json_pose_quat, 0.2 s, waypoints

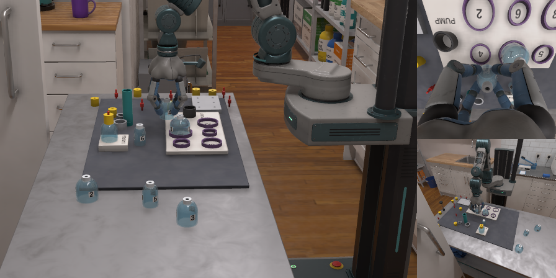R 515 -51 86, 1 0 -100, 71 70 1, 36, tips 0 -26 157, 28 0 157, 0 29 157, -27 0 157. Camera 539 1809 743, -7 -92 -38, -100 7 2
{"arm": {"position": [0.515, -0.051, 0.086], "rotation": [0.006, 0.384, 0.923, 0.002], "gripper": 0.036, "thumb": [0.000, -0.026, 0.157], "index": [0.028, 0.000, 0.157], "middle": [0.000, 0.029, 0.157], "ring": [-0.027, 0.000, 0.157]}}

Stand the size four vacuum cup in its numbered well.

{"arm": {"position": [0.484, -0.065, 0.083], "rotation": [0.001, 0.351, 0.936, 0.002], "gripper": 0.022, "thumb": [0.000, -0.015, 0.152], "index": [0.011, 0.000, 0.149], "middle": [0.000, 0.012, 0.150], "ring": [-0.009, 0.000, 0.149]}}
